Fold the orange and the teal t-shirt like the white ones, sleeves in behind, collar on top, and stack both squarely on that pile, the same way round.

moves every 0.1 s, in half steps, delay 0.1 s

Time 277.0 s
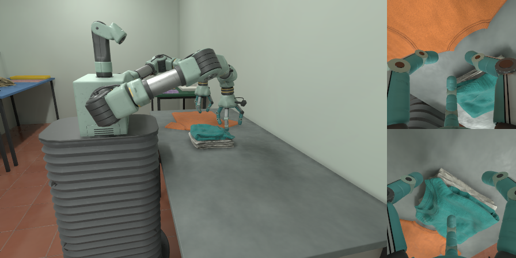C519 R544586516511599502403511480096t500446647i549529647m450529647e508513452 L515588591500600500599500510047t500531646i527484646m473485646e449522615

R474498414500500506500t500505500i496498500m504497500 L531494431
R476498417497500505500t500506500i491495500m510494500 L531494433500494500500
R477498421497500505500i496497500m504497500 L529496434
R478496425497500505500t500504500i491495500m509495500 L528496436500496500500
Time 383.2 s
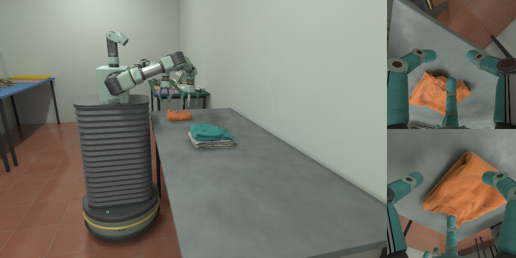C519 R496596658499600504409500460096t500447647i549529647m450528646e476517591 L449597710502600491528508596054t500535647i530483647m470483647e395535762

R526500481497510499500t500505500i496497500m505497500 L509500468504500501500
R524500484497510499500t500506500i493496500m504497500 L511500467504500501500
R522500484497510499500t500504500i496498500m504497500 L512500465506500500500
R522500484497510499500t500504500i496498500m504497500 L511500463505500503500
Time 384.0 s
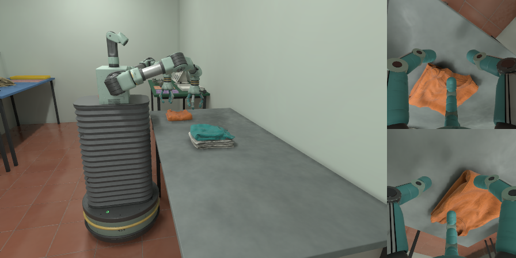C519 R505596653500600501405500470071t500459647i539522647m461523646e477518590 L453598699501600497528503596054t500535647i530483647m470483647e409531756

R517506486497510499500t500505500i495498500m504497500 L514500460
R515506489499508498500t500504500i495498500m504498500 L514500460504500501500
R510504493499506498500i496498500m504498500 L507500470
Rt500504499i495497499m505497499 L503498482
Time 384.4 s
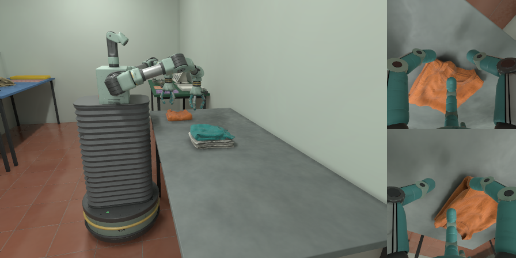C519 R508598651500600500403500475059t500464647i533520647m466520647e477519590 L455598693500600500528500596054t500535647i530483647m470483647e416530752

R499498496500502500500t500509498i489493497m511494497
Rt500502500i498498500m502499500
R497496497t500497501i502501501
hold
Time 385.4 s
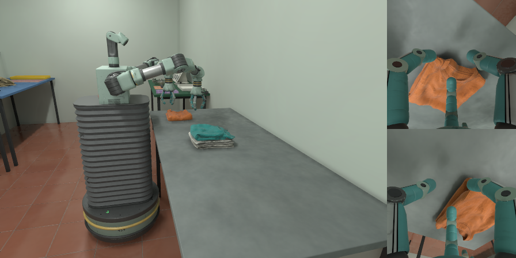C519 R508598651500600500403500476054t500465647i530517647m470517647e478520590 L456598692500600500528500596054t500535647i530483647m470483647e418530750

L513498462
L519500448
L520502445
L520504450
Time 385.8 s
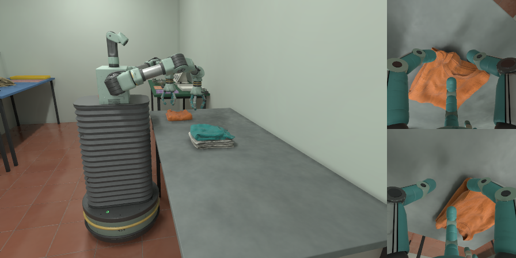C519 R508598651500600500403500476054t500465647i530517647m470517647e478520590 L458599686500600500528500596054t500535647i530483647m470483647e423530747

L517506455
L516508457
L514510460500502500500
L512510465
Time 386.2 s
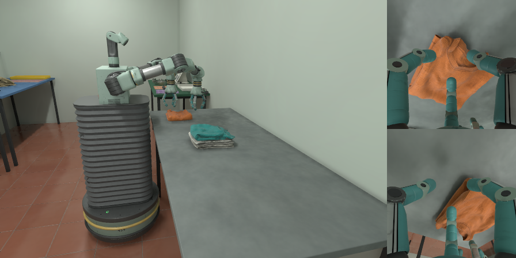C519 R508598651500600500403500476054t500465647i530517647m470517647e478520590 L461600679500600500528500596054t500535647i530483647m470483647e430531742

L511510469e527502472
L509510474
L506512479
L505516482
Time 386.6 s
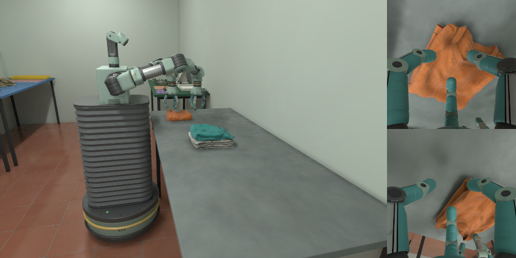C519 R508598651500600500403500476054t500465647i530517647m470517647e478520590 L463602674500600500529500596054t500535647i530483647m470483647e434531737

L501522485
L503528489
L501532489
L501530491
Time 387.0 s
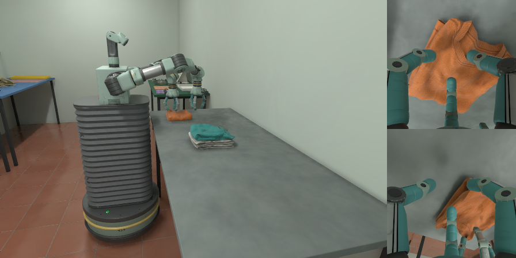C519 R508598651500600500403500476054t500465647i530517647m470517647e478520590 L464606672500600500529500596054t500535647i530483647m470483647e437534735

L499528492
L499524496
L497520499
L497516499
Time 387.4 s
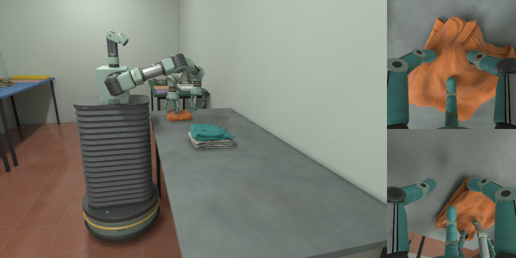C519 R508598651500600500403500476054t500465647i530517647m470517647e478520590 L464611671500600500529500596054t500535647i530483647m470483647e438537734

L497514499
L499512498
L499510498
L499508498
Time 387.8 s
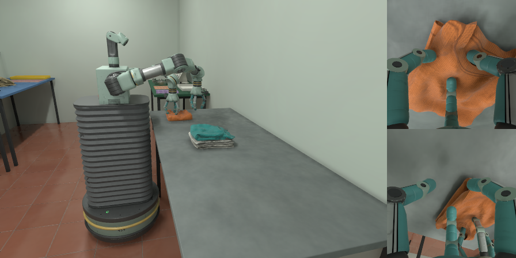C519 R508598651500600500403500476054t500465647i530517647m470517647e478520590 L464614671500600500529500596053t500534647i530483647m470483647e439539734

L497508499
L497508499t500501500m499500500
L497508499i501499500
L497508499502500499500
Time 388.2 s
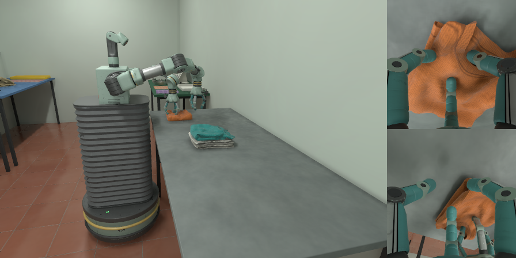C519 R508598651500600500403500476054t500465647i530517647m470517647e478520590 L464615671500600499529501596053t500535647i530483646m471483646e439540734

hold
Lm498499501
L498506501i500499501
hold
Lm497499501
Li500499502
Li501499501m498500501
Lt500493498i492504498m508505498
Lt500486496i484509495m516509495
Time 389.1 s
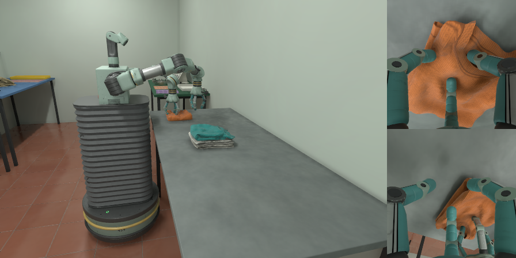C519 R508598651500600500403500476054t500465647i530517647m470517647e478520590 L464615671500600500529500596054t500535647i530483646m470483646e439540734

Lt500482494i479512492m521512492
Lt500487496i485509494m515509494
Lt500495499i494503499m506504499
Lt500500502i500500502m500500502
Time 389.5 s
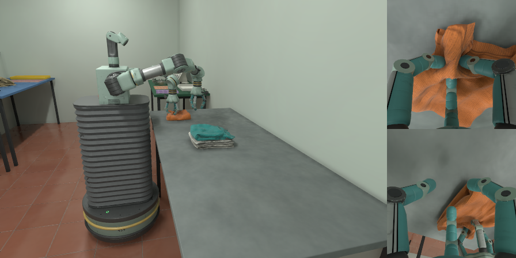C519 R508598651500600500403500476054t500465647i530517647m470517647e478520590 L464616671500600500529500596021t500521642i515491641m485492641e439540734

Lt500501502i501499503m499499503
Lt500503502i504498503m496498503
Lt500506502i507496503m492495503
Lt500508502i510494503m490494503
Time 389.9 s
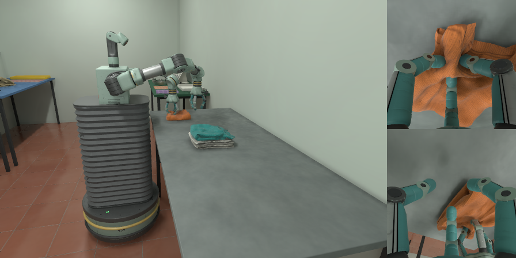C519 R508598651500600500403500476054t500465647i530517647m470517647e478520590 L464615671500600500529500596024t500522645i516491643m484491643e439540734

Lt500507501i510494503m490494503
Lt500506501i510494503m490494503
Li509494503m490494503
Lt500503501i509494503
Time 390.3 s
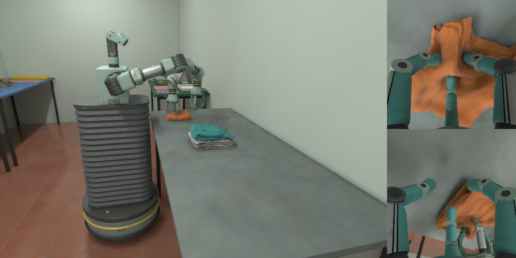C519 R508598651500600500403500476054t500465647i530517647m470517647e478520590 L464615671500600500529500596038t500530646i522487645m478487645e439540734

Lt500501500i505497502m495497502
Lt500493498i494503499m506503499
Lt500485495i485509495m515509495
Lt500480493i478513490m522513490
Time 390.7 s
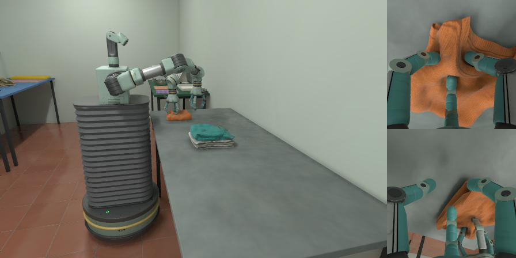C519 R508598651500600500403500476054t500465647i530517647m470517647e478520590 L464615671500600500529500596038t500529646i523487645m478487645e439540734

Lt500481492i478513488m522513488
Lt500488496i485508493m515508493
Lt500492498i489505496m511505496
Lt500494499i491504497m509504497
Lt500491496i488506494m512506494
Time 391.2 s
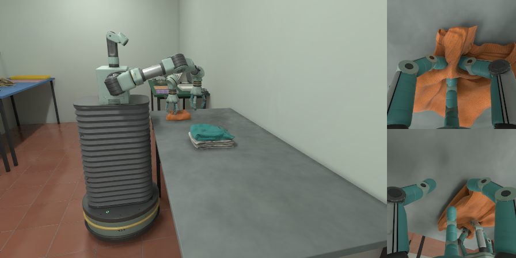C519 R508598651500600500403500476054t500465647i530517647m470517647e478520590 L464616671500600500529500596016t500518643i513493642m487493642e439540734

Lt500490496i487507494m513507494
Lt500487494i484509491m516509491
Lt500483492i479511487m520511487
Lt500482491i478512485m522512485
Lt500481490i477513484m523513484
Li476513484m524513484
L497502499
Lt500481490
Li476513483m524513483
Lt500481489
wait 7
L497498499
R498498501 L497494499
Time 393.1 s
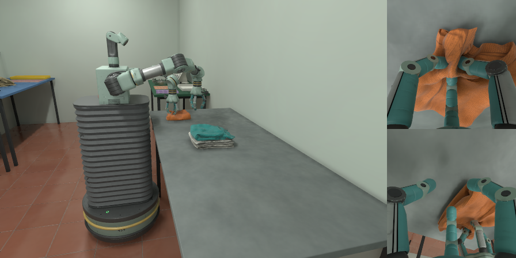C519 R508598651500600500403500476054t500465647i530517647m470517647e478520590 L464615671500600500529500596013t500516644i512494643m488494643e439540734

R496498501 L497492499
R495498504 L497492499t500481489
R493498504 L497492499502500493500
R493498504 L497492499504500486500
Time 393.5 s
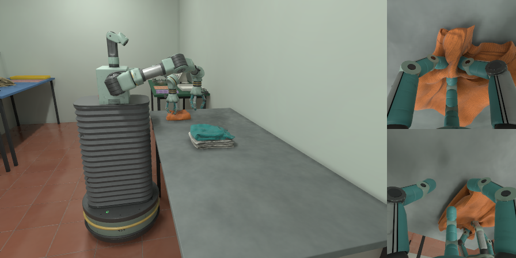C519 R508598651500600500403500476054t500465647i530517647m470517647e478520590 L464615671500600500529500596012t500515644i512494643m488494643e439540734

R491498505 L496494499504500480500
R490498507500502500500 L496494499505500477500
R487498511 L495496497505500477500
R485498513 L497496497505500477500
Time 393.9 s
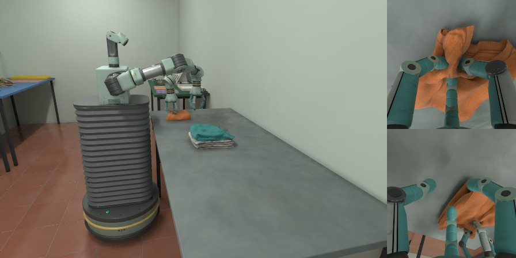C519 R507598653500600500403500477054t500465647i530517647m470517647e477520591 L464614671511599503528494596012t500515644i512494643m488494643e438539735

R483500514 L497496497506500479500
R481500514 L497496497505500477500
R478502517 L497496497505500477500
R475502521 L495496497505500477500
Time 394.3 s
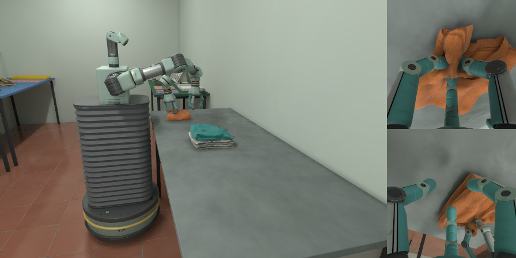C519 R505598655500600500403500477054t500465647i530517647m470517647e477520593 L464614671523597506527488595012t500515644i511494643m488494643e439538734

R471504526 L496498499505500477500
R467504529 L496498499506500479500e509492489
R464506531 L497498499505500477500
R462506531 L497498497504500480500
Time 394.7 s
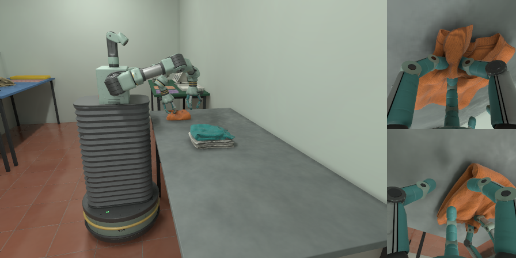C519 R500599660500600500403500477054t500465647i530517647m470517647e476520596 L464613671535593508525482595012t500515644i511495643m487494643e440537733

R460508532 L497498497503500484500
R460508532
R462506531
R463506529
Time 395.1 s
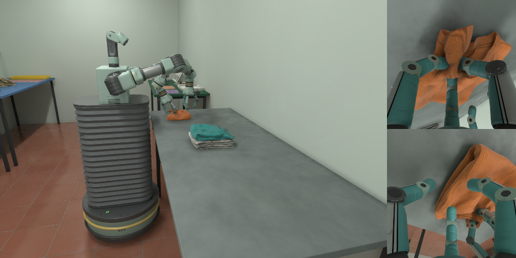C519 R494601666500600500403500477054t500465647i530517647m470517647e475520601 L464613671543590510524478595012t500515644i511495642m487494643e441536731

R465506528
R468506525
R471504522
R473504519
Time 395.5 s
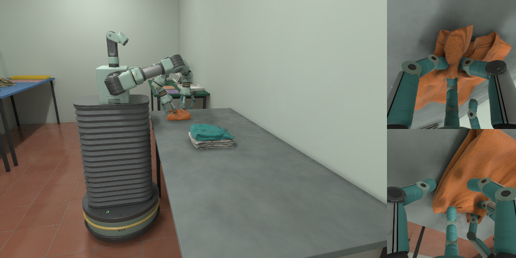C519 R489602671500600500403500477054t500465647i530517647m470517647e473521605 L464613671543590510524478595012t500515644i511495642m487494643e441536730

R476504516
R478502516
R485500511
R491498505
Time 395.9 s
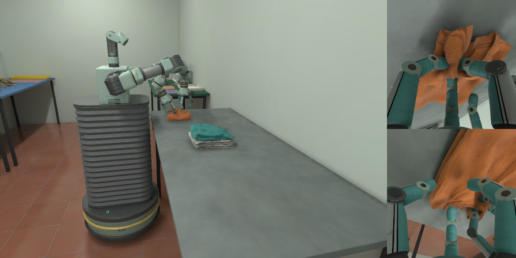C519 R485603674500600500403500477054t500465647i530517647m470517647e472522608 L464613671543590510524478595012t500515644i511495642m487494643e441536730

hold
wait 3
R494510500
R490520501e497512511
R486530502
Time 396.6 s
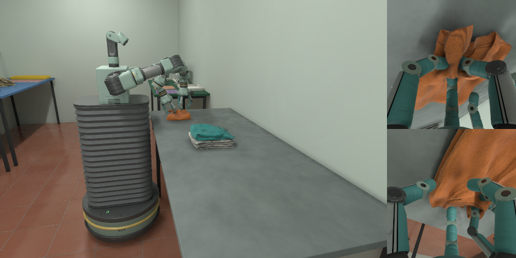C519 R484603675500600500403500477054t500465647i530517647m470517647e472522609 L464613671543590510524478595012t500515644i511495642m487494643e441536730

R486530502
R488526502
R490524501
R494522500
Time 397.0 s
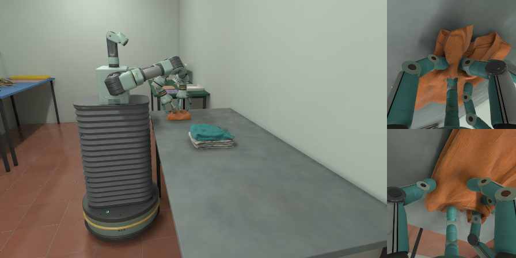C519 R482609675500600500403500477054t500465647i530517647m470517647e471524610 L464613671543590510524478595012t500515644i511495642m487494643e441537731

R497520497
R499516496
R499512496
R499510496
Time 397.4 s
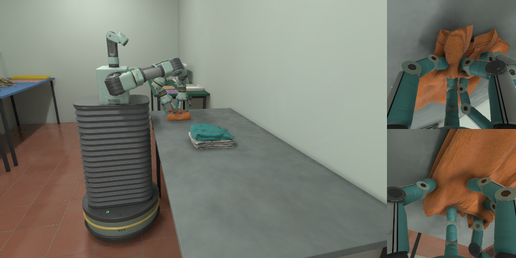C519 R482613676500600500403500477054t500465647i530518647m470517647e472526611 L464613671543590510524478595012t500515644i511495642m487494643e441536731

R497510499
R499510498
R499510498 Lm525513482
R499508496
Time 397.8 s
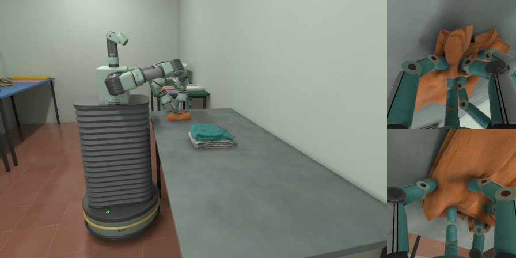C519 R482614676500600500403500477054t500465647i530518647m470518647e472528611 L464613671543590510524478595012t500515644i511495642m487494643e441537731

R499508496
R499508498i501499500m499500500 Li477512484
R499508498
hold
Ri501499501
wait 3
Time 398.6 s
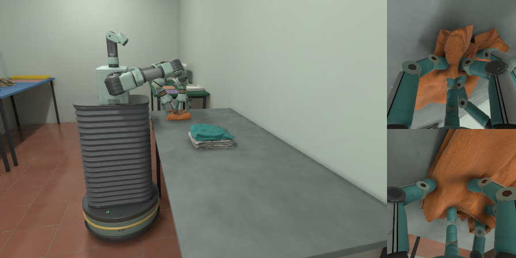C519 R482615675500600500403500477054t500465647i530518646m470518646e472528611 L464613671543590510524478595012t500515644i511495642m487495643e441537731

Rt500502500i499499501m501499500
Rt500509498i491494498m509494498
Rt500515495i484490494m517490494
Rt500515495i482489493m519489493
Rt500511496i486491495m515491494
Rt500505500i493496499m507496499
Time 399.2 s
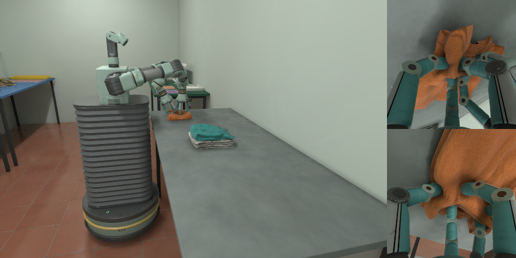C519 R482615676500600500403499477028t500477643i519511642m482511642e472529612 L464613671543590510524478595012t500515644i511495642m487495643e441537731

Rt500501502i499499502m501499502
Rt500499502i501501502m499500502
hold
Rt500497501i502502502m497501502
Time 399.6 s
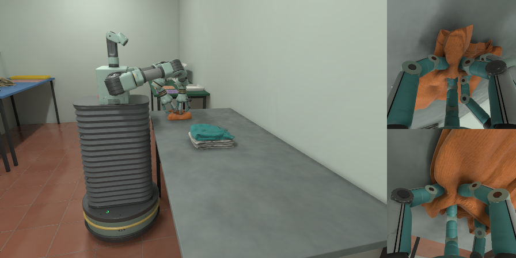C519 R482615676500600500403500477024t500479645i518510643m484510643e472528611 L464613671543590510524478595012t500515644i511495642m487495643e441537731

Rt500495502i505503503m494503503
Rt500494502i507504503m492504503
Rt500495501i507504503
Rt500496501i508504503m493504502
Rt500501500i502501502m499500501
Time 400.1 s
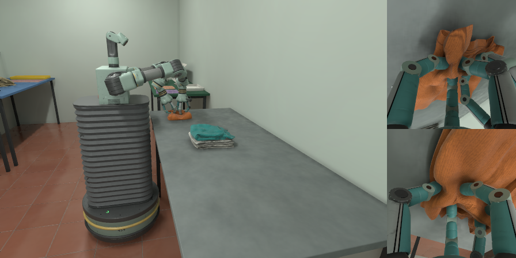C519 R482615676500600500403500477033t500473646i520512645m479513645e472528611 L464613671543590510524478595012t500515644i511495642m487495643e441537731

Rt500506499i497498500m505497499
Rt500511496i491494497m511493496
Rt500511496i489493496m513492495
Rt500512495i487492494m514491494
